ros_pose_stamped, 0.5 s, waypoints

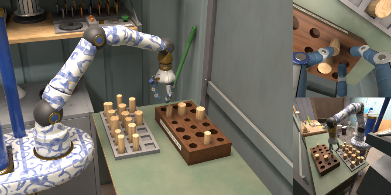R 593 92 164, 1 0 -100, 8 100 0, 34, tips 0 -25 147, 22 12 146, -21 12 147. Base. Camera -35 -1300 989, 32 82 -48, 93 -36 0
pose: {position: {x: 0.5934, y: 0.0919, z: 0.1640}, orientation: {x: 0.039, y: 0.999, z: 0.001, w: 0.005}}
gripper: {position: 0.0339}
thumb: {thumb_x: 0.0000, thumb_y: -0.0250, thumb_z: 0.1468}
index: {index_x: 0.0220, index_y: 0.0120, index_z: 0.1464}
middle: {middle_x: -0.0215, middle_y: 0.0123, middle_z: 0.1465}
base: {forward: 0.0000, left: 0.0000, turn_left: 0.000}

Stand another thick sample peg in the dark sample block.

pose: {position: {x: 0.4387, y: 0.2014, z: 0.1445}, orientation: {x: 0.281, y: 0.960, z: 0.000, w: 0.002}}
gripper: {position: 0.0487}
thumb: {thumb_x: 0.0000, thumb_y: -0.0328, thumb_z: 0.1467}
index: {index_x: 0.0280, index_y: 0.0159, index_z: 0.1464}
middle: {middle_x: -0.0283, middle_y: 0.0161, middle_z: 0.1465}
